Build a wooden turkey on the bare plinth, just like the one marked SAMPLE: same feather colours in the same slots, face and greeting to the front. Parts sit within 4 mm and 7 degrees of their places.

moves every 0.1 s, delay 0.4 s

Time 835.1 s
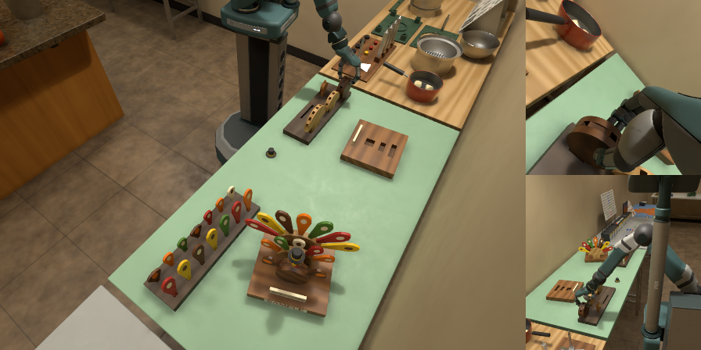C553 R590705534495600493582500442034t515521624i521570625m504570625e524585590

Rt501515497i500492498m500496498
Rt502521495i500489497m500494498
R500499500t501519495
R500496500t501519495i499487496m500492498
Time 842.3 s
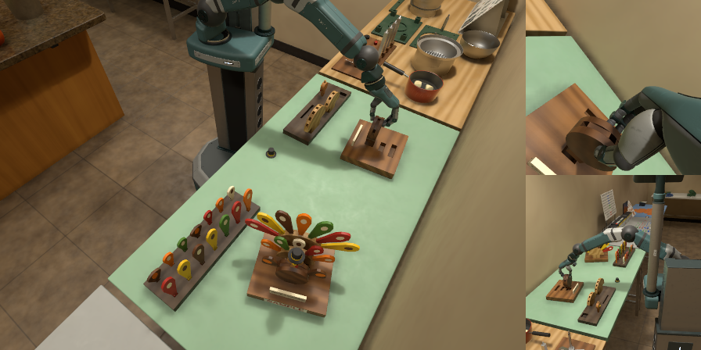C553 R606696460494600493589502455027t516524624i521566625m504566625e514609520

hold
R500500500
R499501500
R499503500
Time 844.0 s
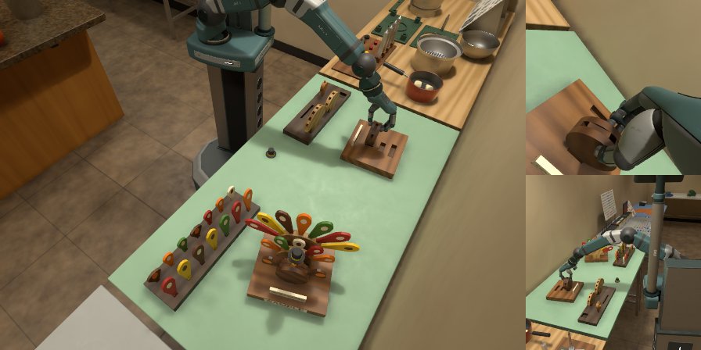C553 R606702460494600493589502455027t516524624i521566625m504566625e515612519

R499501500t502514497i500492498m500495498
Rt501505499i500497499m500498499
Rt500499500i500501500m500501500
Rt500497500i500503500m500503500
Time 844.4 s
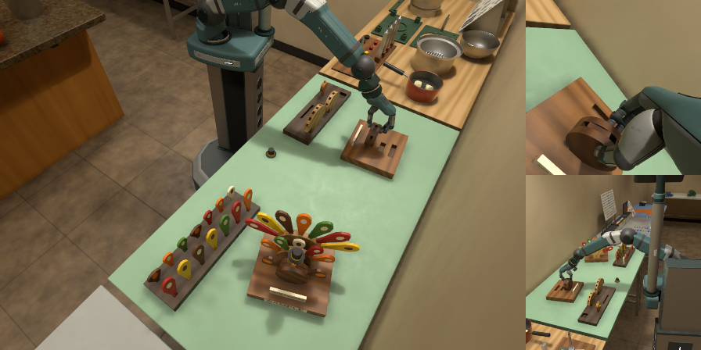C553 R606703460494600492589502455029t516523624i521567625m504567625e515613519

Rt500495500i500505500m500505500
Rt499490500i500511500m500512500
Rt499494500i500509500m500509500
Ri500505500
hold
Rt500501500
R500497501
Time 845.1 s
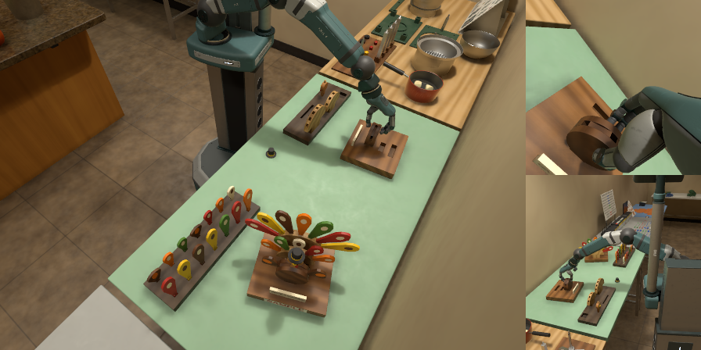C553 R606703460494600493589502455045t515516624i521576625m504576625e515613519

R500484502
R499470505501500500500
R494464515502501499500
R488467526503502498500
R481478536503503498500
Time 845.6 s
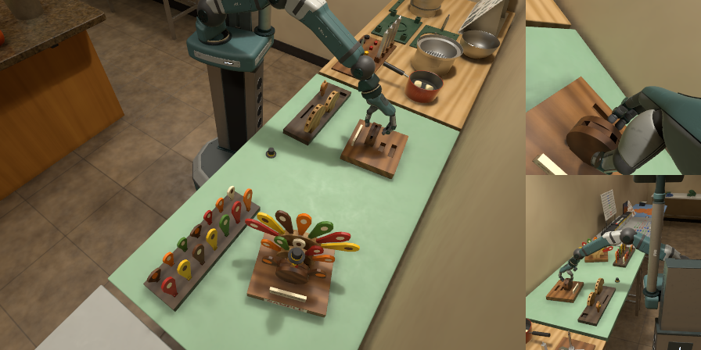C553 R606702460494600493589502455048t515516624i521578625m504579625e515611519

R476491542504503497500
R474500544504503497500
R472504544505504497500
R471506544505504497500
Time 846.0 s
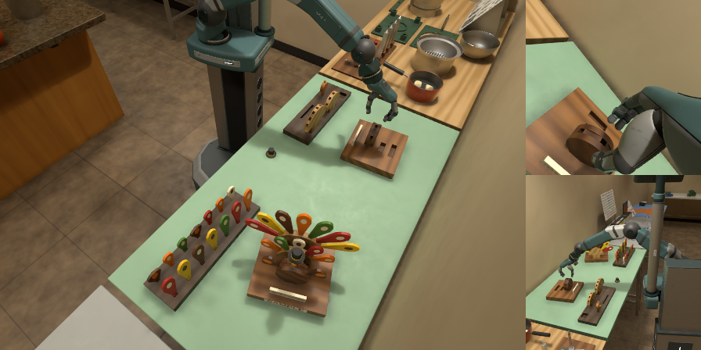C553 R602688468496600495588501453048t515516624i521578625m504579625e509597526

R471508542505503498500
R470509540505503498500
R469509539505504497500
R471508535505503498500
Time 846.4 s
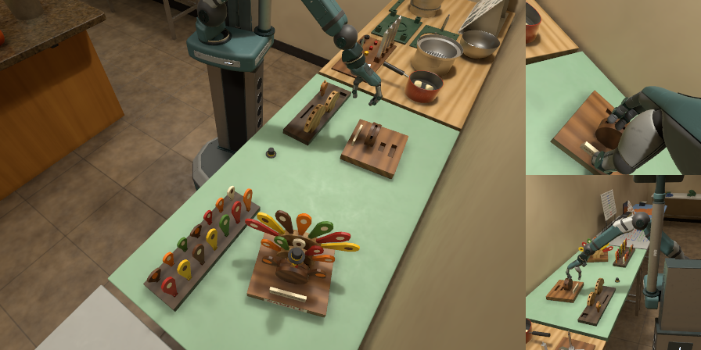C553 R591688487501600501586500448048t515516624i521578625m504579625e500584535

R475507529504502498500
R486505517
R495502506501501500500
hold
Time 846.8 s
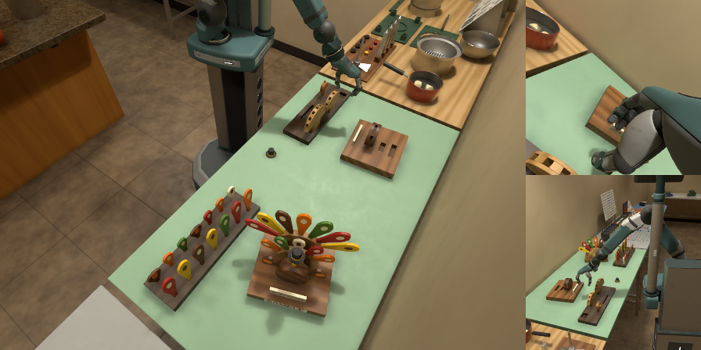C553 R578692504506600508583499444048t515516624i521578625m504579625e493577542

hold
R501514502t500505500i500495500m501495500
R502528502501500500500
R502531501i500495500m500495500
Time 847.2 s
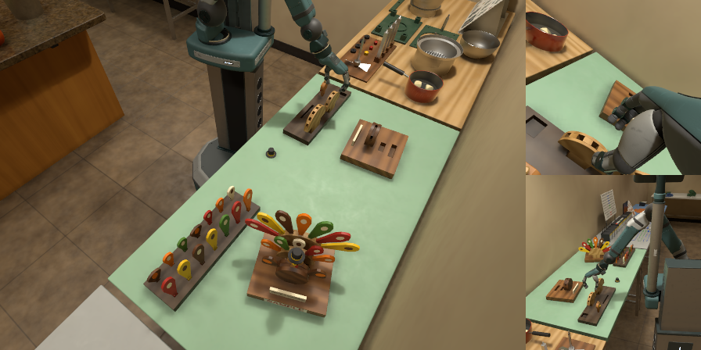C553 R573694509508599510582499442048t515516624i521578625m504579625e491575543

R501524501t500502500i500498500m500499500
R499513501t500508499i499495499m500498499
Rt500502500i500498500m500499500
R500501500t500508498i500494499m500496499
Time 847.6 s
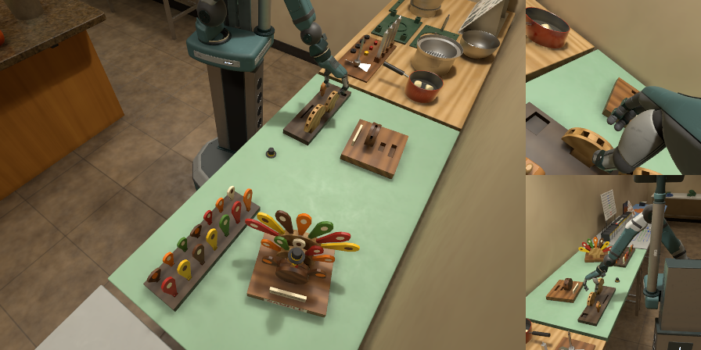C553 R573701510507599511581500442040t515520624i521574625m504574625e497580541

Rt500497501i500502501m500500501
Rt500502501i500496501m500496501
Rt500501501m500496501
Rt500505500i500493500m500495500
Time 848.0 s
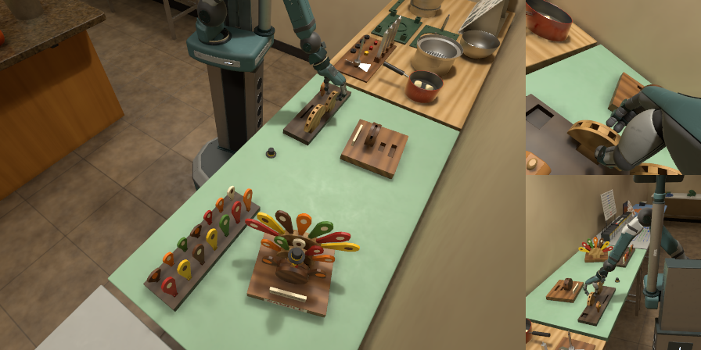C553 R573706510507599511581500442032t515524624i521570625m504572625e499582540

Rt500505500i500493500m500494500
Rt500505500i500493500m500494500
Rt500504500i500493500m500494500
Rt500499500i500498499m500494500
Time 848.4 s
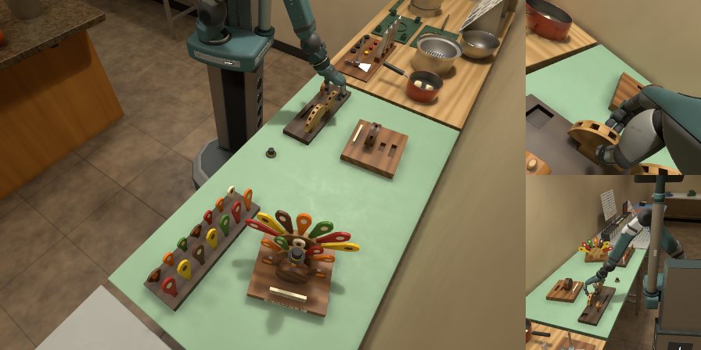C553 R573706510508599511581500442026t515526625i521566626m504568626e499582540

Rm500494500
Rt500506498i500494498m500499499
Rt501516496i499489497m500498498
Rt502522493i499486495m500496497
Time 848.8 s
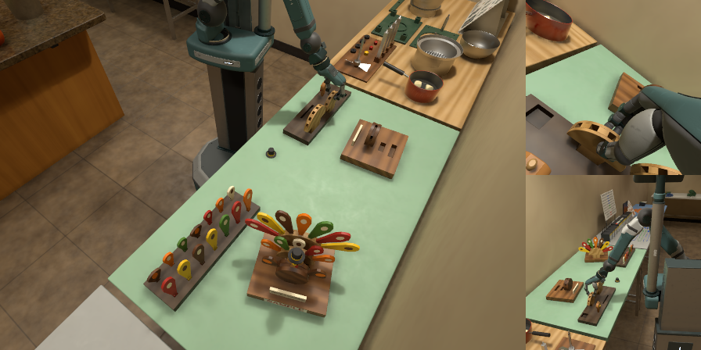C553 R573706510508599511581500442016t515529625i521560627m504561626e499582540

Rt502523493i499485495m500494497
R499499500i499484494
R499496500t502521493
R500492500
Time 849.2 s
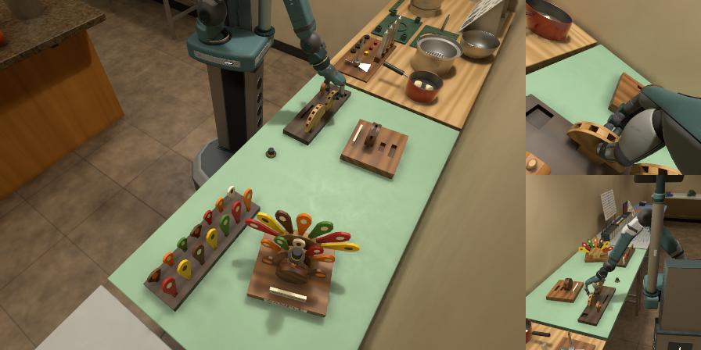C553 R573706510508599511581500442014t515530624i521558626m504560625e499582540

R500487500
R500483500
R500479500
R500479500
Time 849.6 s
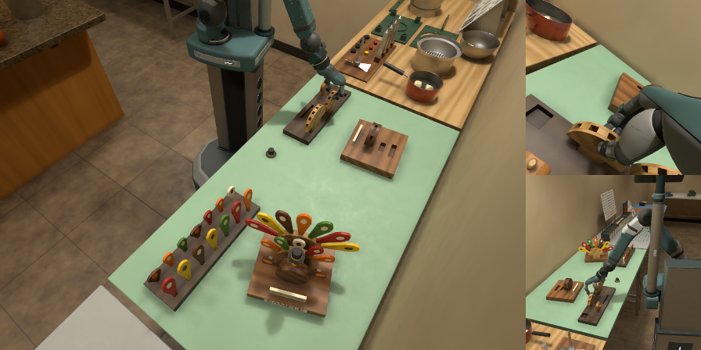C553 R573705510508599511581500442013t515530625i521558626m504560625e498581540

R500487500
R500495500
hold
hold
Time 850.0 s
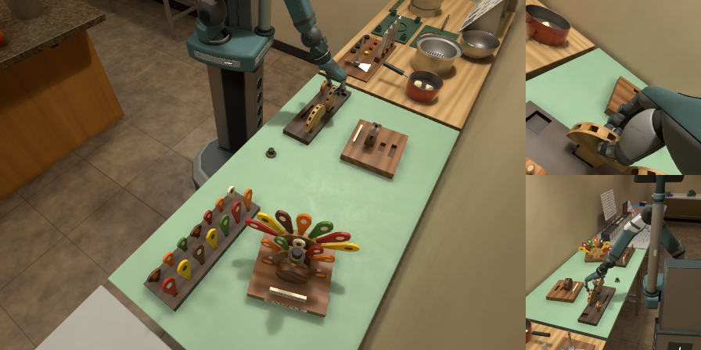C553 R573698510508599511581500442013t515530624i521558626m504560625e493577543

R499500500t503521493
Ri499489496
hold
hold
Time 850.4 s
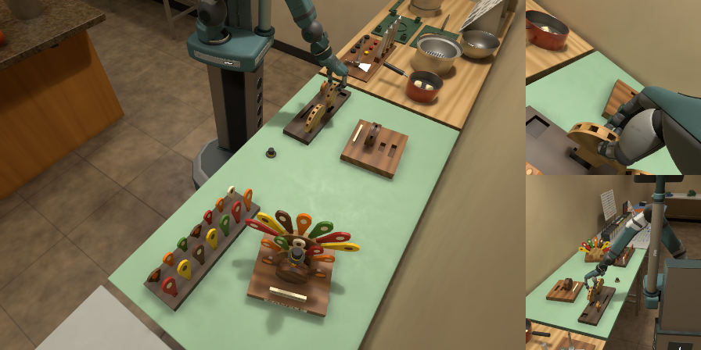C553 R573695510508599511581500442013t515530624i521558626m504560625e492576543

hold
hold
hold
hold
hold
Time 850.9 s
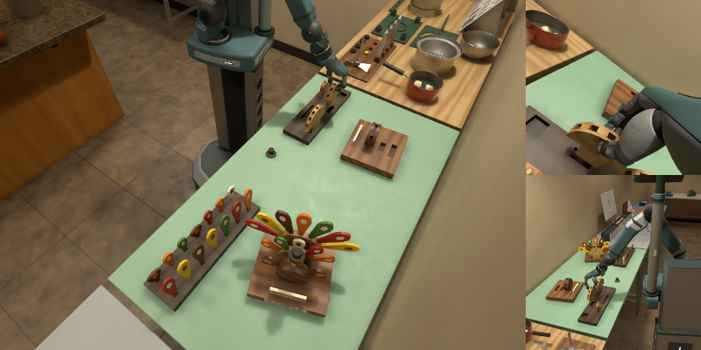C553 R573696510507599511581500442013t515531624i521559626m504560625e492576543

R511489496
R523480491
R533478486
R540480482501501500500
R544481481
R545482480
R545483480500501499500
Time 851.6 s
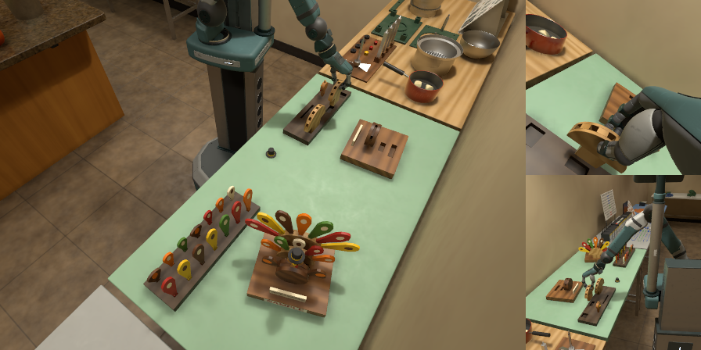C553 R580690508507599511582500442013t515531624i521559626m504560625e494578542

R545483480500501498500
R545483481
R543484481500501499500
R539485482
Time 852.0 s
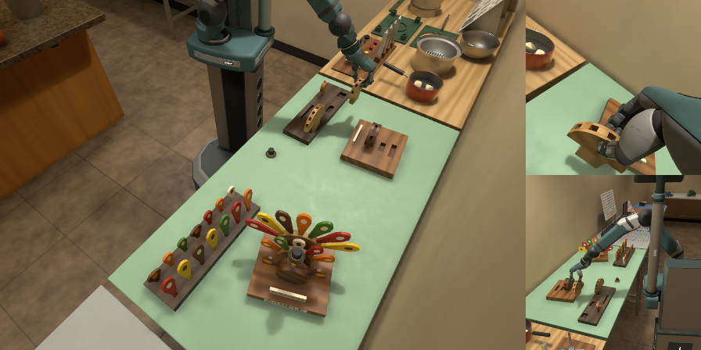C553 R599682500507599512581501441013t515531624i521559626m504560625e503585538

R534487485
R520492491
hold
hold
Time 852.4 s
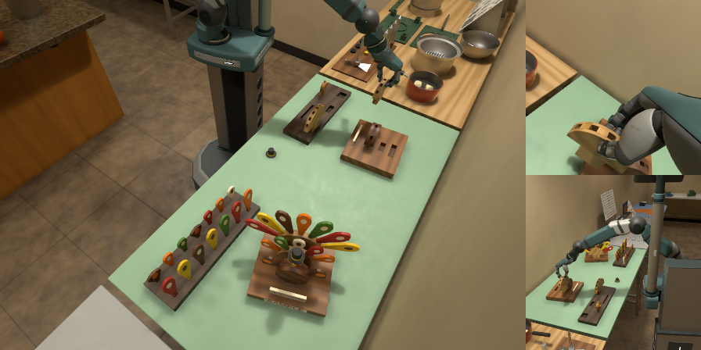C553 R618676491508599513580502440013t515531624i521559626m504560625e513598534

hold
R500500500500500499500 B501500500
B509500503
B524500507
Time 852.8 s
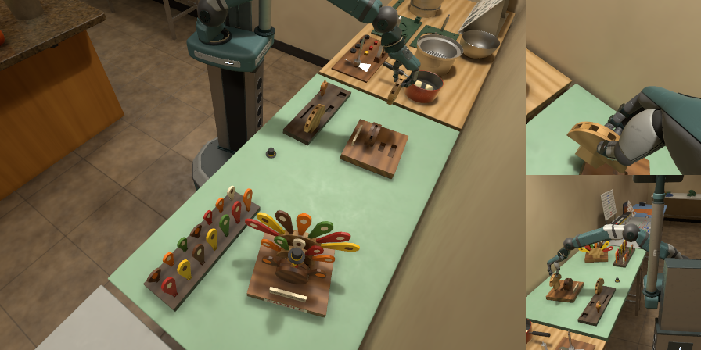C553 R625673488508599513580501440013t515531624i521559626m504560625e517603532

B540500512
B550501515
B553501517
B547501514
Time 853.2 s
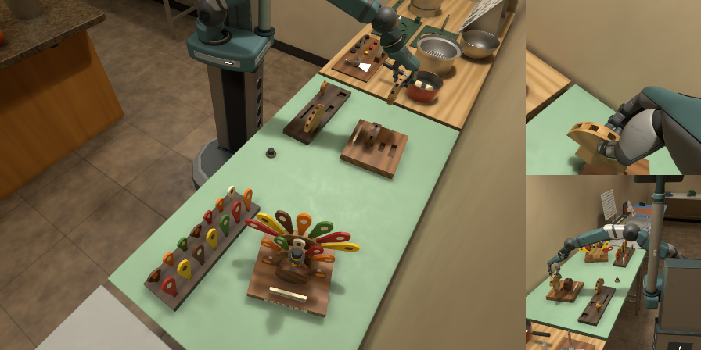C553 R625673487509599512580500441013t515531624i521559626m504560625e515602529

B537500510
B521500506
B511500504
B516500507
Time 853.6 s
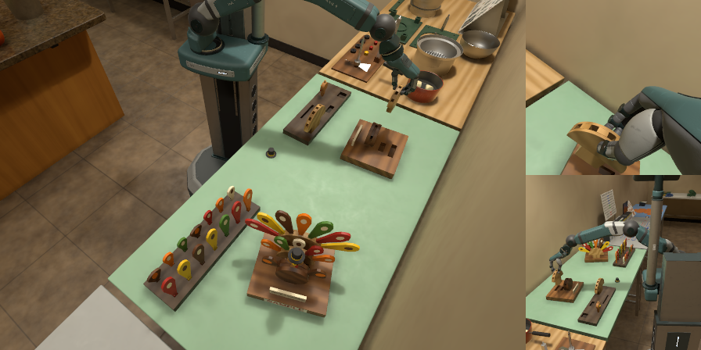C553 R621673474509599513583500444013t515531624i521559626m504560625e510602512

R500499501 B531501512
B544501517
B551501518
B551501519
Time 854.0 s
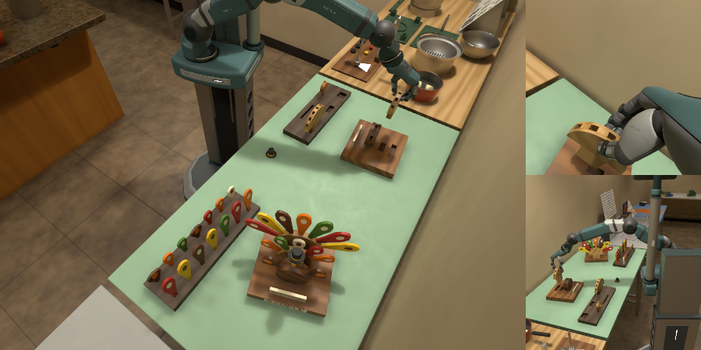C553 R619673470508599513584500446013t515531624i521559626m504560625e508602505

B544501517
B531500511
B515500505
hold
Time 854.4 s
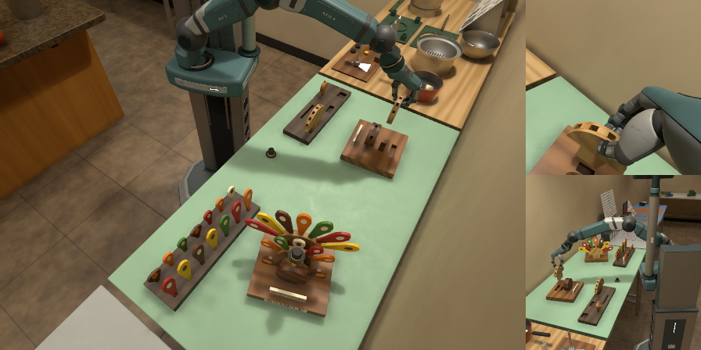C553 R617673460508599514587500450013t515531624i521559626m504560625e504602489

hold
hold
hold
hold
